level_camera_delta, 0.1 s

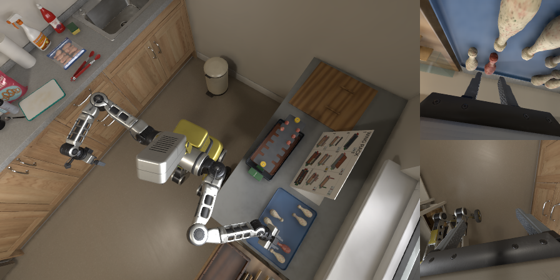R -781 1103 276, 0 100 0, -88 0 48, 110. L 248 1205 -171, 58 70 -41, 57 0 82, 37. Base. Camera 1281, -9 94 32, 100 9 0

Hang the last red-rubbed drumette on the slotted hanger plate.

L500520501500500500500 B500500500
